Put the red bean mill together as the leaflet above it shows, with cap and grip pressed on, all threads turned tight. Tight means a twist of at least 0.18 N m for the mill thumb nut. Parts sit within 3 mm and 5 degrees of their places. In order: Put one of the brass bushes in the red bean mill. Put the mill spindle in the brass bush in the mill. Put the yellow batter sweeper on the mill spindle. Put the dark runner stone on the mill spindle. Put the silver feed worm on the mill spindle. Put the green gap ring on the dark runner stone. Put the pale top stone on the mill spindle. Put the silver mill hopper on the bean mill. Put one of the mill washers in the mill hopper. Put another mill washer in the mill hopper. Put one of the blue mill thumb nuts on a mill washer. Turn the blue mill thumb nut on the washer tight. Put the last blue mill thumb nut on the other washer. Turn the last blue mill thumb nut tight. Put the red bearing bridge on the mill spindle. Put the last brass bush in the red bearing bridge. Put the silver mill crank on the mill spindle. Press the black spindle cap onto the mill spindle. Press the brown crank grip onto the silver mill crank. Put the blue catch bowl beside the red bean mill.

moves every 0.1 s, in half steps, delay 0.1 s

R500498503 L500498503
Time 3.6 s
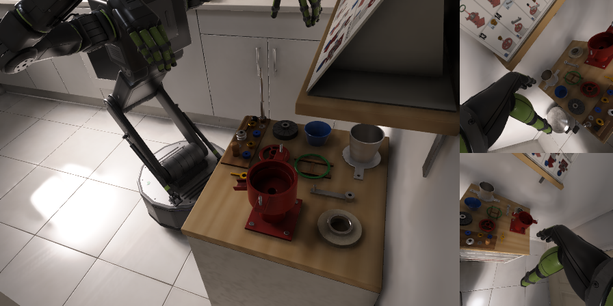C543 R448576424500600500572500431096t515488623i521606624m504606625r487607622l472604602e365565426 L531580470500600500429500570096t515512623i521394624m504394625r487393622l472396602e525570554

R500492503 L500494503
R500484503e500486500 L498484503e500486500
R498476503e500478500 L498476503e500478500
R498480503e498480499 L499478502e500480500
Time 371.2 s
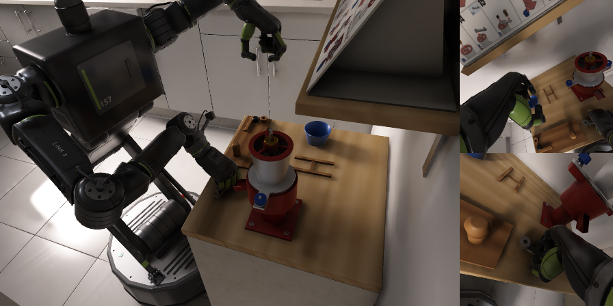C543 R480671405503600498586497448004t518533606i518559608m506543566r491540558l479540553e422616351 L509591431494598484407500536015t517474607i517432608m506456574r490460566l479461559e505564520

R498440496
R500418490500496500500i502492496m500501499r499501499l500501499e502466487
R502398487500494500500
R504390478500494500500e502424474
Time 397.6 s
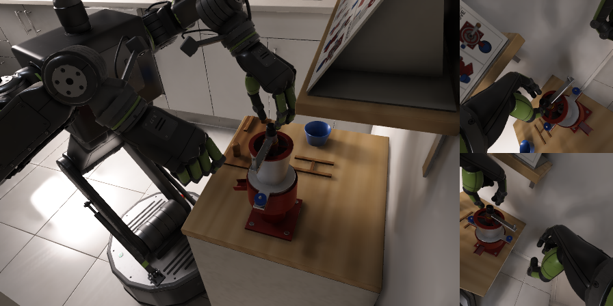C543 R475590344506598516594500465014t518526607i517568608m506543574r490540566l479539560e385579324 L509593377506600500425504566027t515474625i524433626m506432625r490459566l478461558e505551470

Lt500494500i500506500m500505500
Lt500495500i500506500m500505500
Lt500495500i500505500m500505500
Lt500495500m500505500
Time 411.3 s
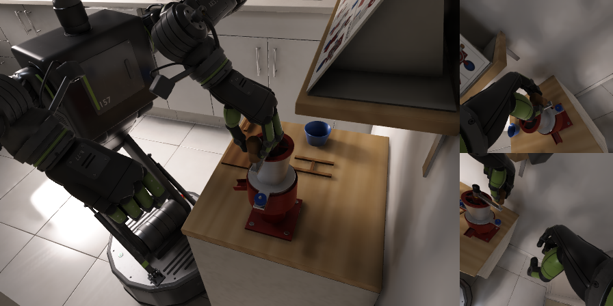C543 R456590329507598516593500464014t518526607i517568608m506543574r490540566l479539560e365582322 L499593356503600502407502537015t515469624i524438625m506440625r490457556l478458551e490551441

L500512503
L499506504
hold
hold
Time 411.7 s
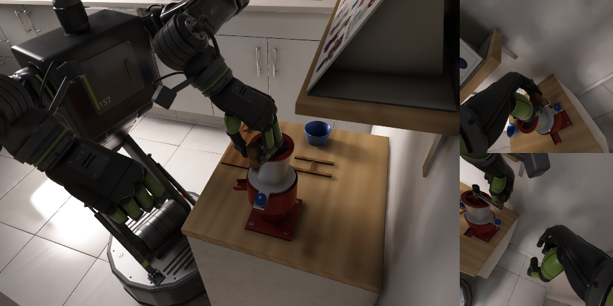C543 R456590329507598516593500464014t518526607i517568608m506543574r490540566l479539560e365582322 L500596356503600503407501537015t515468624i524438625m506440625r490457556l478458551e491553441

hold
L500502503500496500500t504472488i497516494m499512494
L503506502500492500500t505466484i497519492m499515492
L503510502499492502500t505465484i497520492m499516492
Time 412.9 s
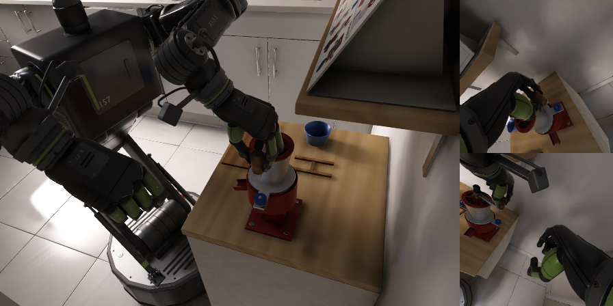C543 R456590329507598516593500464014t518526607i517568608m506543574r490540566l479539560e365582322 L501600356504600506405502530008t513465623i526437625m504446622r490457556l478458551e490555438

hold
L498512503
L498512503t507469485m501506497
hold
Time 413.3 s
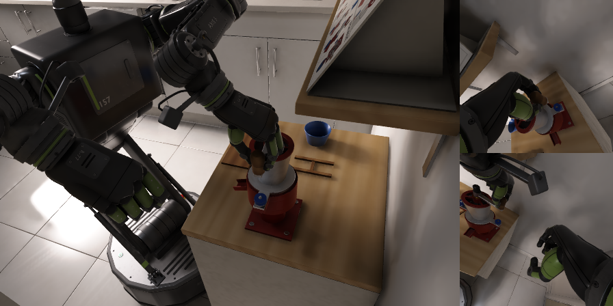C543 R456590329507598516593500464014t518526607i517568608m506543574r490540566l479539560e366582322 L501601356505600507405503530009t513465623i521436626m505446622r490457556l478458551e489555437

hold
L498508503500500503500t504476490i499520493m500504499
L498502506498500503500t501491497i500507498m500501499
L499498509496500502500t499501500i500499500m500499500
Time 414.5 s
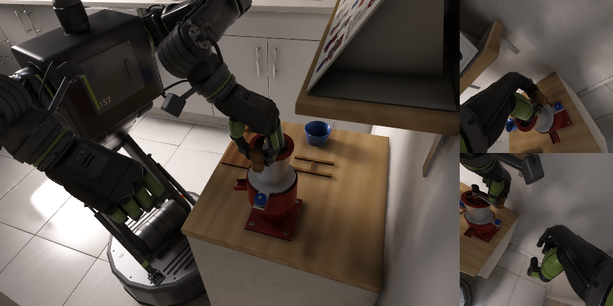C543 R456590329507598516593500464014t518526607i517568608m506543574r490540566l479539560e365582322 L501599358502600503405501530013t513467623i522433626m505445622r490457556l478458551e492554441

Lt502512501i501491500m501486503r500501503l500501503
Lt501506501i502498500m501491502r500502506l501502505
Li502502500r500501504l501500503
Lm500498500r500500504l500500503
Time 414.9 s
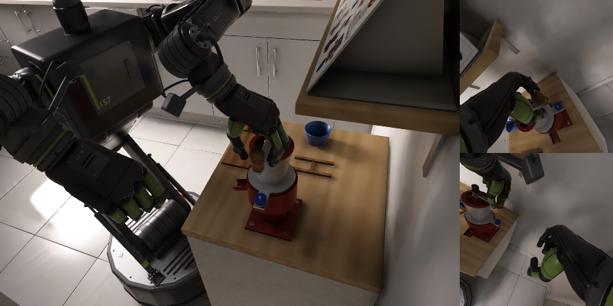C543 R456590329507598516593500464014t518526607i517568608m506543574r490540566l479539560e365582322 L501599358502600503405501530037t515479624i523425625m506429625r490459561l478460556e492554441

Lr500500502l500500502
Lr500500502
Lr500500502
L500494503r500500502l500500501
L500472503
L499450504t500506500i500494500m500493500
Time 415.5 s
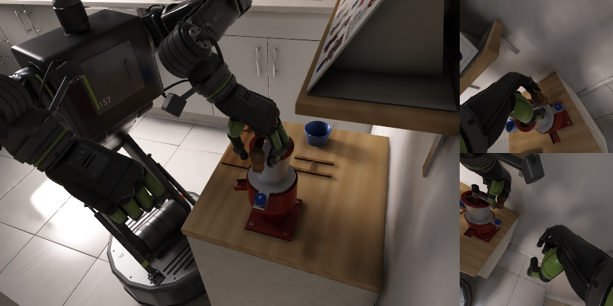C543 R456590329507598516593500464014t518526607i517568608m506543574r490540566l479539560e365582322 L501599358502600503405501530036t515479624i524427625m506428625r490459565l478460558e492554441

L501450508493500502500t500518500i500482500m500481500l501501501
L504468518485502504500t500525500i500476500m500472500
L516494539478502506500t500521500i500482500
L526512559474504508500t500513500i500491500
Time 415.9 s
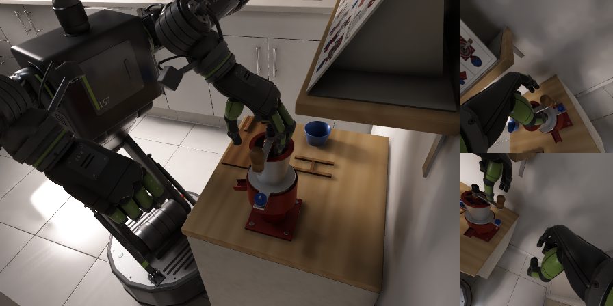C543 R456590329507598516593500464014t518526607i517568608m506543574r490540566l479539560e365582322 L501591359501600498405502531070t515495625i524410626m506410625r490459566l479461560e493551444

L537530579472506512500i500495500m500497500
L540540591473506513500e567540628
L541546597475506511500e556548637
L541548597476508510500e540554635
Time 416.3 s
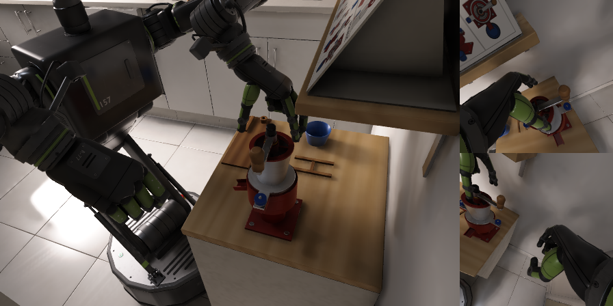C543 R456590329507598516593500464014t518526607i517568608m506543574r490540566l479539560e365582322 L509596373493597478406501534094t515508624i524399626m506399625r490459566l479461560e507557467

L543552593479508509500
L546552590481506509500
L547554589481506509500
L546556586481506509500
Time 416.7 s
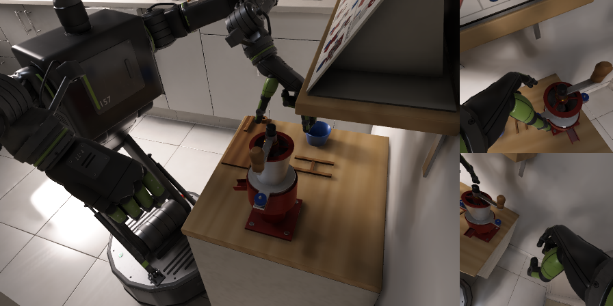C543 R456590329507598516593500464014t518526607i517568608m506543574r490540566l479539560e365582322 L518607392486592463408501538094t515508624i524399626m506399625r490459566l479461560e513570496

L547560584481506509500
L547562581483506510500
L547562581484506508500
L548564580484506508500
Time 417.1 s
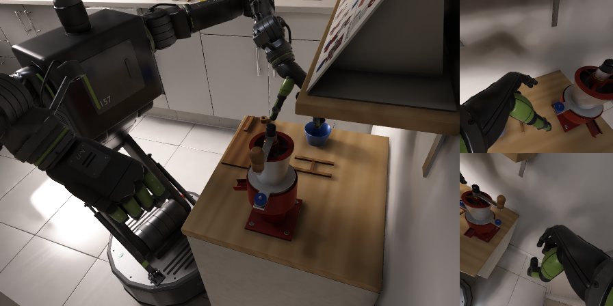C543 R456590329507598516593500464014t518526607i517568608m506543574r490540566l479539560e365582322 L528620409477585452410500543094t515508624i524399626m506399625r490459566l479461560e508582520

L547564579484506508500
L545564577484506508500
L545562575484506508500
L544560572485506507500
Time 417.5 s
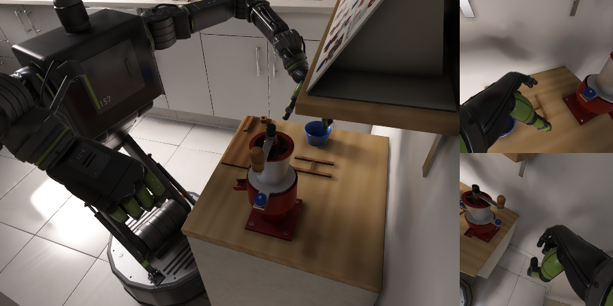C543 R456590329507598516593500464014t518526607i517568608m506543574r490540566l479539560e365582322 L538634426469577443412499547094t515508624i524399626m506399625r490459566l479461560e500588535

L543558571488506506500
L543558571488506506500e489532509
L537548562488504506500e492534504
L526538546491504506500
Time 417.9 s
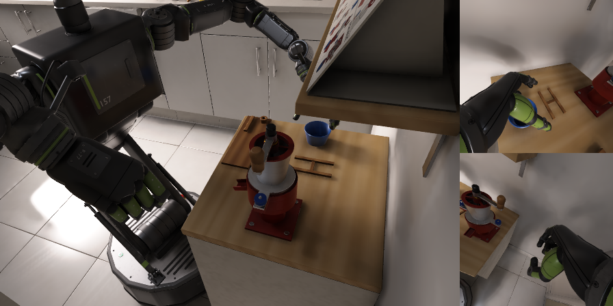C543 R456590329507598516593500464014t518526607i517568608m506543574r490540566l479539560e365582322 L547646441463569437414499550094t515508624i524399626m506399625r490459566l479461560e497592539

L514522528493504502500
L503510512497502500500
hold
L497498500
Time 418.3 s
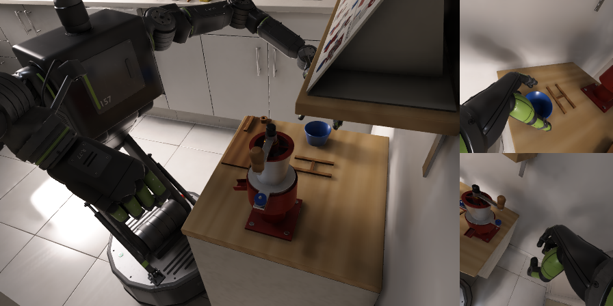C543 R456590329507598516593500464014t518526607i517568608m506543574r490540566l479539560e365582322 L552652448460564434415500552094t515508624i524399626m506399625r490459566l479461560e496596538

hold
hold
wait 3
L497496498
hold
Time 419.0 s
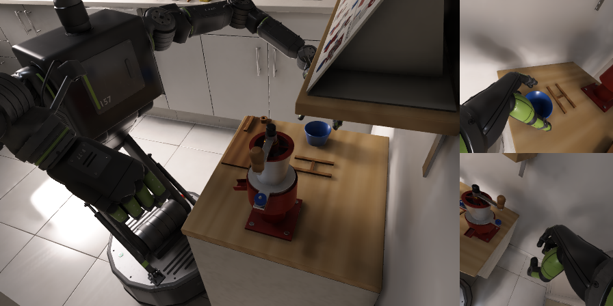C543 R456590329507598516593500464014t518526607i517568608m506543574r490540566l479539560e365582322 L552652448460564435415500552094t515508624i524399626m506399625r490459566l479461560e496596538

L497498498
hold
hold
L498500499
L501516496
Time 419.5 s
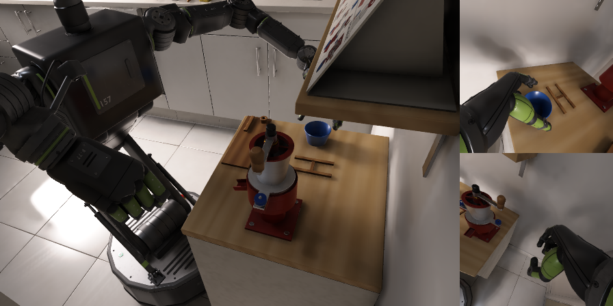C543 R456590329507598516593500464014t518526607i517568608m506543574r490540566l479539560e365582322 L551652447460564435415500552094t515508624i524399626m506399625r490459566l479461560e496596538

L503534492497500500500
L502540494e502534487
L500534497500500500500e499530492
L497518500
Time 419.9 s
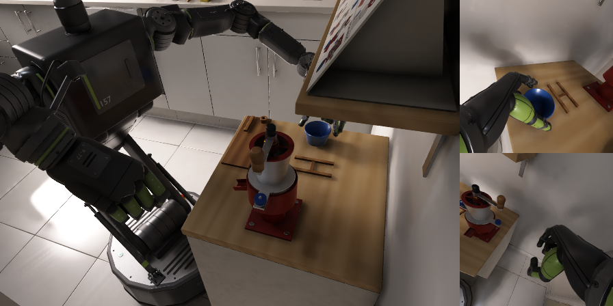C543 R456590329507598516593500464014t518526607i517568608m506543574r490540566l479539560e365582322 L552658446460563434415500552094t515508624i524399626m506399625r490459566l479461560e497601536

L497504500
hold
Lt500495500i500504500m500505500
hold
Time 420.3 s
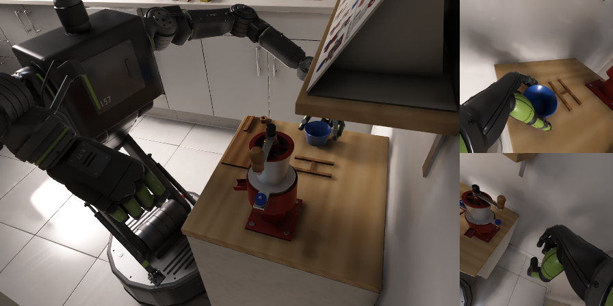C543 R456590329507598516593500464014t518526607i517568608m506543574r490540566l479539560e365582322 L552661446460564434415500552094t515508624i524399626m506399625r490459566l479461560e497603535

Lt500496500i500504500m500505500
Lt500496500i500503500m500505500
L497496500t500496500i500504500m500505500
Lt500496500m500505500
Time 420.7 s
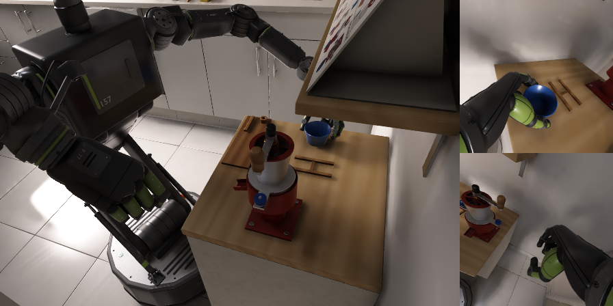C543 R456590329507598516593500464014t518526607i517568608m506543574r490540566l479539560e365582322 L552661446460564434415500552082t515502625i524404626m506405625r490459566l479461560e497603535

Lt500496500i500503500m500505500
Lt500496500i500503500m500505500
Lt500501500i500503500m500505500
Li500498500m500505500
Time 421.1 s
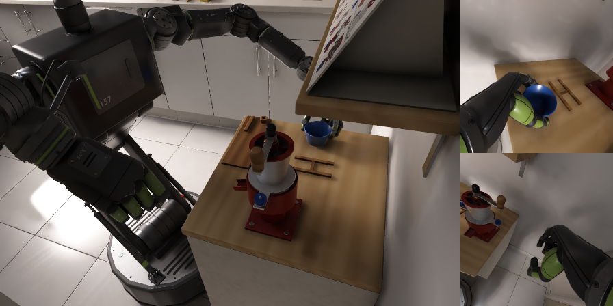C543 R456590329507598516593500464014t518526607i517568608m506543574r490540566l479539560e365582322 L552661446460564434415500552073t515498624i524408626m506411625r490459566l479461560e497603535

Lt500496500i500499500m500501500
Lt501489500i500502500m500501499r500500497l500500498
Ll501500497
Lt500492500i500504500m500504499
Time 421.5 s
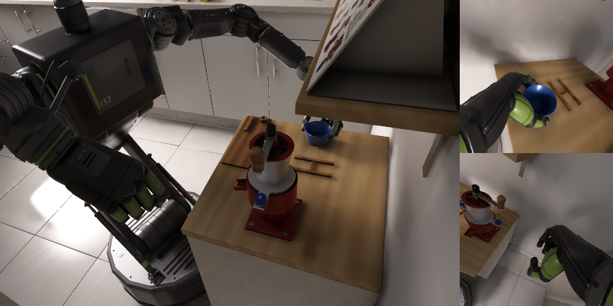C543 R456590329507598516593500464014t518526607i517568608m506543574r490540566l479539560e365582322 L552661446460564434415500552071t515496624i524408626m506412625r491459565l479461559e497603535

Lm500506500r499500497l501500497
hold
Lm500505500r500500497l500500497
L497492500
L497474500r500499497l500499498
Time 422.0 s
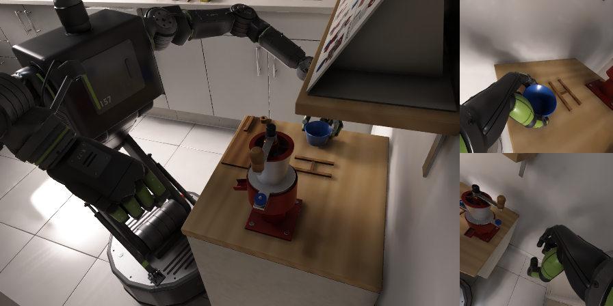C543 R456590329507598516593500464014t518526607i517568608m506543574r490540566l479539560e365582322 L552661446460564434415500552071t515496624i524409625m506413625r490460561l479461555e497603535

L495454496500496500500
L482454484500490500500
L467466474500484500500
L464478471500486500500t501493501r500499499l500499499
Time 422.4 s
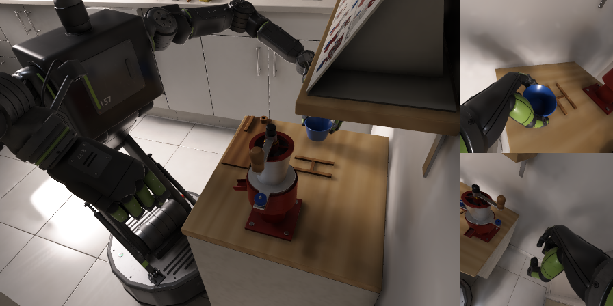C543 R456590329507598516593500464014t518526607i517568608m506543574r490540566l479539560e365582322 L551655445462564433413500549071t514496624i524409625m506412625r490459558l479460553e496598538

L468484472498490499500
L470492473500492500500
L470494476500492500500
L470492476500492500500
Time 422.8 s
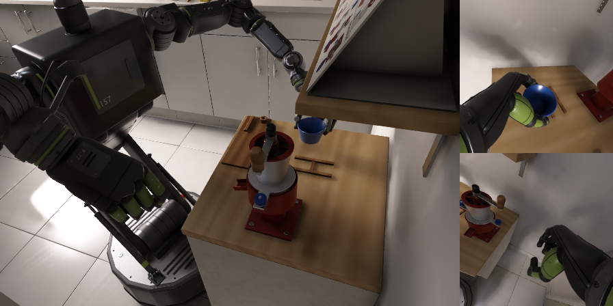C543 R456590329507598516593500464014t518526607i517568608m506543574r490540566l479539560e365582322 L544652438468564430409500541071t515496625i524409625m506413625r490458558l478459552e495595540

L470490476500492500500
L474490478
L474492481499496502500
L475496484499496502500
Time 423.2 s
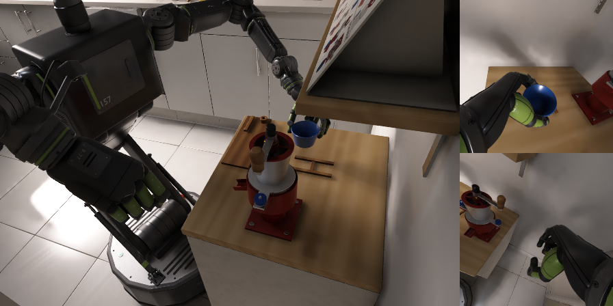C543 R456590329507598516593500464014t518526607i517568608m506543574r490540566l479539560e365582322 L539650433472564429407500537071t515496625i524409625m506413625r490458558l478459552e496592539

L476496485500494500500
L477494483
L479494482500494500500
L477494483
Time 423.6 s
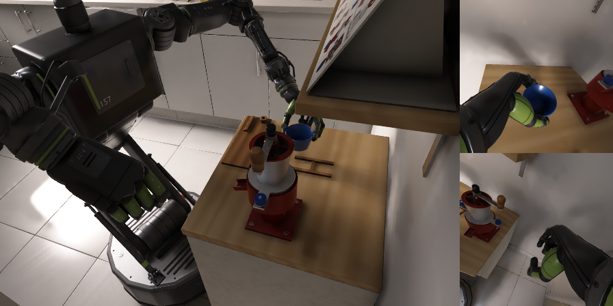C543 R456590329507598516593500464014t518526607i517568608m506543574r490540566l479539560e365582322 L534650430474564428406499533071t515496625i524409625m506413625r490458558l478459552e496594540

L475494484500494500500
L451492469500490500500
L421490452500484500500
L402490444498480499500e507564470
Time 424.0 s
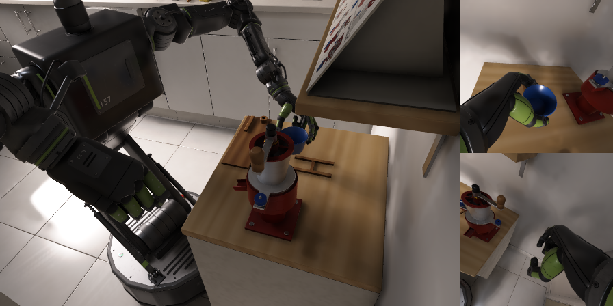C543 R456590329507598516593500464014t518526607i517568608m506543574r490540566l479539560e365582322 L528649425478564427404499528071t515496625i524409625m506413625r490458558l478459552e496598539

L401492445498478499500
L402502451500480500500
L400508454500480500500
L400520457500480500500
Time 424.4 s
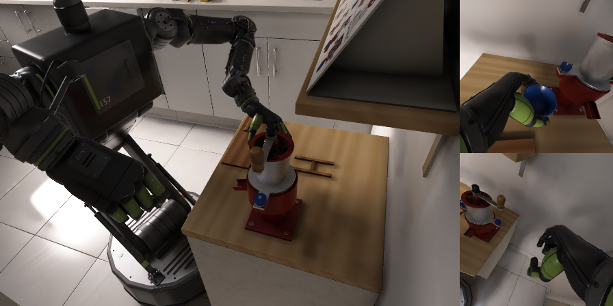C543 R456590329507598516593500464014t518526607i517568608m506543574r490540566l479539560e365582322 L507648414489564424401499514071t515496625i524409625m506413625r490458558l478459552e497614530

L403528459500480500500e476610403
L414534455501480498500e465600398
L429534448501480498500e455590395
L456530438500482500500e457570399
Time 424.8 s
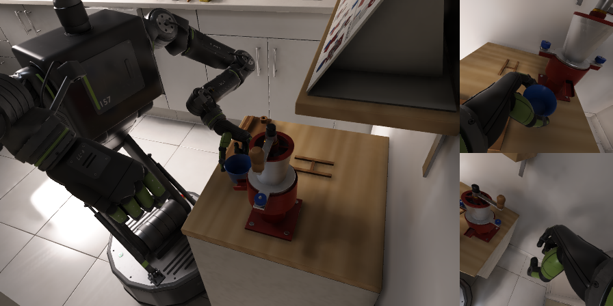C543 R456590329507598516593500464014t518526607i517568608m506543574r490540566l479539560e366582322 L488654404501564423400500498071t515496625i524409625m506413625r490458558l478459552e493637510

L484524434500484500500e467546409
L506512440500488500500e483522428
L514504453500494500500e493506448
L513500472500498500500
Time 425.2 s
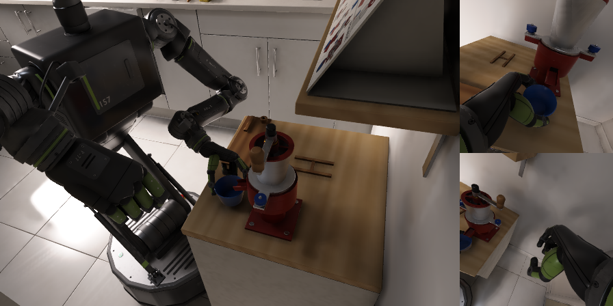C543 R456590329507598516593500464014t518526607i517568608m506543574r490540566l479539560e365582322 L483659390510564424401500486071t515496625i524409625m506413625r490458558l478459552e485648490

R499496504
L500498500
hold
hold
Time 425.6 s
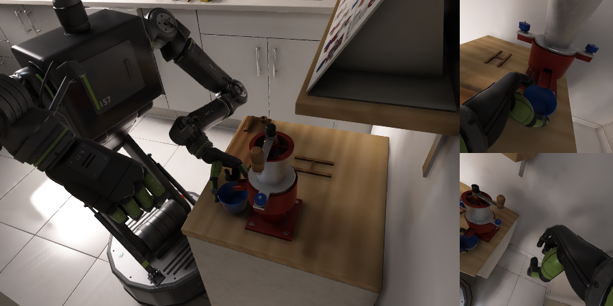C543 R456590329507598516593500464014t518526607i517568608m506543574r490540566l479539560e365582322 L485660386511564424401500485071t515496625i524409625m506413625r490458558l478459552e485648487

L500498503
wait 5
L502498504
hold
hold
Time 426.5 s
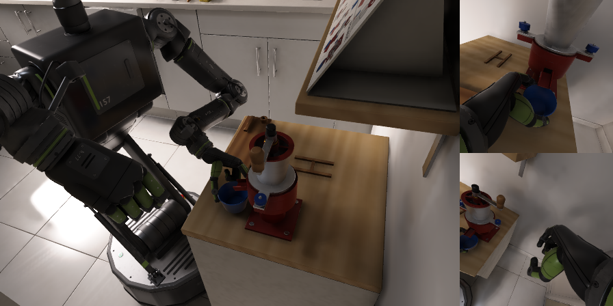C543 R456590329507598516593500464014t518526607i517568608m506543574r490540566l479539560e365582322 L485660387511564424401500485071t515496625i524409625m506413625r490458558l478459552e485648487

L499498504
hold
hold
L500500503
L499504504
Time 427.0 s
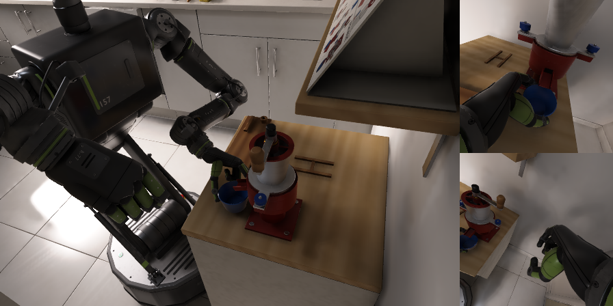C543 R456590329507598516593500464014t518526607i517568608m506543574r490540566l479539560e365582322 L485660387511564424401500485071t515496625i524409625m506413625r490458558l478459552e485648487

L498506506
L498506506t501494500m500503500
Lt501498500i500501500m500501500
Lt500501500i500499500m500499500
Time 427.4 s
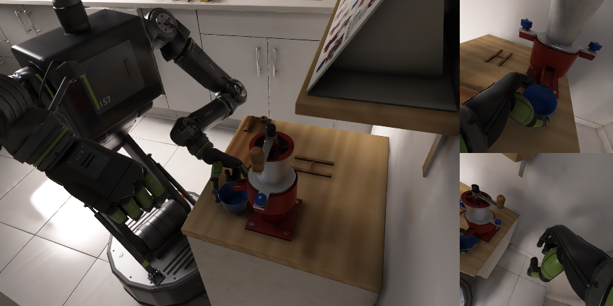C543 R456590329507598516593500464014t518526607i517568608m506543574r490540566l479539560e365582322 L485661387511564424401500485071t516497625i524409625m506413625r490458558l478459552e485648488

Lt499503500i500497500m500497500
Lt499505500i500495500m500495500
Lt499508500i500493500m500489500r500500502l500500502
Lt500505500m500491500l500501503
Lr500502506
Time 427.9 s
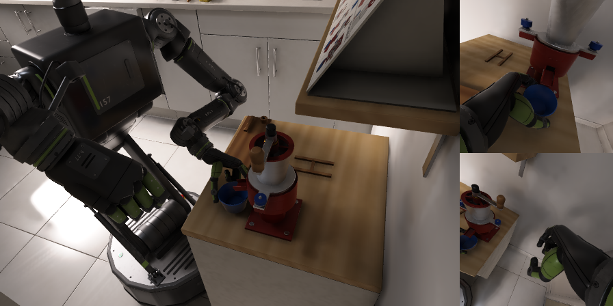C543 R456590329507598516593500464014t518526607i517568608m506543574r490540566l479539560e365582322 L485661387511564424401500485083t515503625i524403625m506406625r490458558l478459552e485648488

Lr500501505l501502503
Lr500501505l501502503
Lt500501500r500500502
Lr500500502l500500502
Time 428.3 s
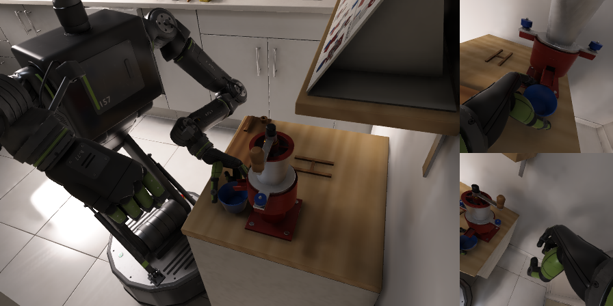C543 R456590329507598516593500464014t518526607i517568608m506543574r490540566l479539560e365582322 L485661387511564424401500485089t515505625i524400625m506401625r490460564l479462557e485648488

hold
L499498504
L495496524l500499501
L493492547
L496486549506502502500
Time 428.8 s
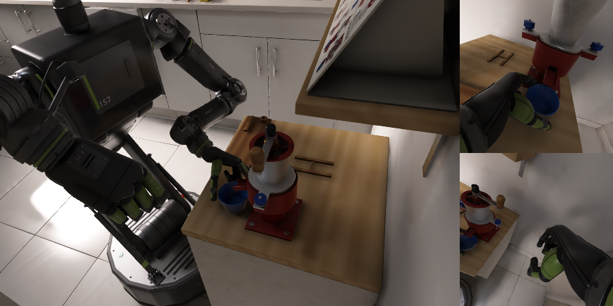C543 R456590329507598516593500464014t518526607i517568608m506543574r490540566l479539560e365582322 L484661390511564424401500485090t515506625i524400625m506401625r490460566l479461559e485648490

L502478541515504503500e523480517
L515458531523508502500e538468498
L528438526528512503500e548456488
L537420524530516502500e553446485
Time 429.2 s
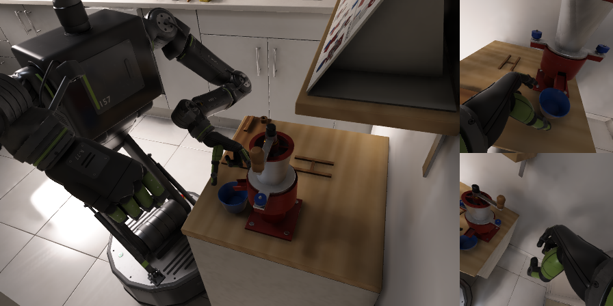C543 R456590329507598516593500464014t518526607i517568608m506543574r490540566l479539560e365582322 L486655399507573432401499490090t515506625i524400625m506401625r490460566l479461559e489644494

L540410527530518502500e555438486
L540406534527518500500e553434492
L537406537526518499500e550432497
L533410539524518500500e548420505
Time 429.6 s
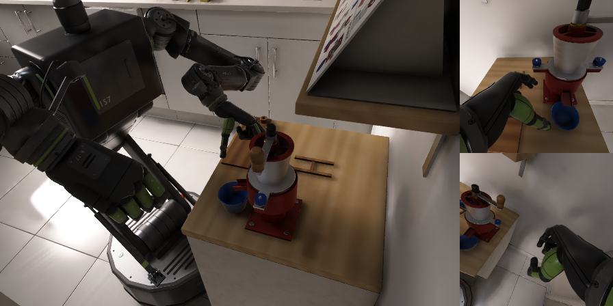C543 R456590329507598516593500464014t518526607i517568608m506543574r490540566l479539560e365582322 L494637406498586448400500503090t515506625i524400625m506401625r490460566l479461559e501631492

L532410541523518499500e550398519
L530408544521518498500e549380538
L527410547518518499500e533376546
L527410547518518499500e520384557
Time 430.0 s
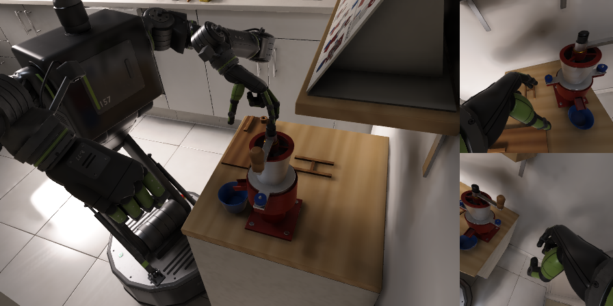C543 R456590329507598516593500464014t518526607i517568608m506543574r490540566l479539560e365582322 L501618415494593464401500516090t515506625i524400625m506401625r490460566l479461559e511610496

L525410548517518497500e505390554
L525410548515518496500e496400556
Re502498501 L523414547515518496500e489418549
L519430539512514497500e490448527
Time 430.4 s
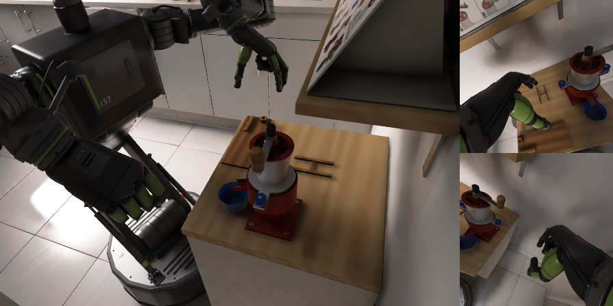C543 R456590329507598516593500464014t518526607i517568608m506543574r490540566l479539560e365582322 L507599425493597477404500529090t515506625i524400625m506401625r490460566l479461559e513587508

L513450529510510497500e493470517
L507470515e495478514
L502488507503502500500e496484509
hold
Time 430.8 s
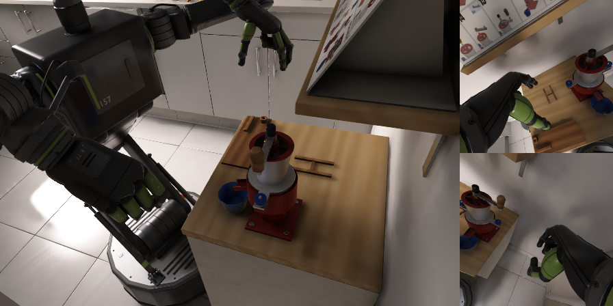C543 R456590329507598516593500464014t518526607i517568608m506543574r490540566l479539560e365581322 L509590431493598483406499535090t515506625i524400625m506401625r490460566l479461559e511578513

hold
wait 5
L497498500
hold
hold
